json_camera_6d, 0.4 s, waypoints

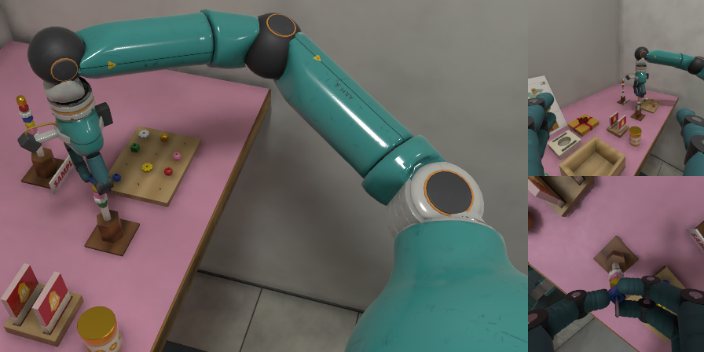R -258 7 971, 1 68 73, -53 -61 58, 5, tips 0 -14 129, 12 9 131, -12 6 130. L -205 242 463, -35 -64 69, 94 -22 28, 126, tips 0 75 145, 12 -74 147, -12 -74 147. Base. Camera 1654, 0 -68 -73
{"right": {"position": [-0.258, 0.007, 0.971], "rotation": [-0.847, 0.398, -0.353, -0.532, -0.614, 0.583], "gripper": 0.005, "thumb": [0.000, -0.014, 0.129], "index": [0.012, 0.009, 0.131], "middle": [-0.012, 0.006, 0.130]}, "left": {"position": [-0.205, 0.242, 0.463], "rotation": [0.032, -0.741, -0.671, 0.935, -0.215, 0.282], "gripper": 0.126, "thumb": [0.000, 0.075, 0.145], "index": [0.012, -0.074, 0.147], "middle": [-0.012, -0.074, 0.147]}, "base": [0.000, 0.000, 0.000]}

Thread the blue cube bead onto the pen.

{"right": {"position": [-0.258, 0.011, 0.976], "rotation": [-0.840, 0.400, -0.367, -0.542, -0.607, 0.580], "gripper": 0.007, "thumb": [0.000, -0.016, 0.130], "index": [0.012, 0.011, 0.131], "middle": [-0.012, 0.008, 0.130]}, "left": {"position": [-0.205, 0.242, 0.463], "rotation": [0.032, -0.741, -0.671, 0.935, -0.215, 0.282], "gripper": 0.126, "thumb": [0.000, 0.075, 0.145], "index": [0.012, -0.074, 0.147], "middle": [-0.012, -0.074, 0.147]}, "base": [-0.001, 0.000, 0.000]}
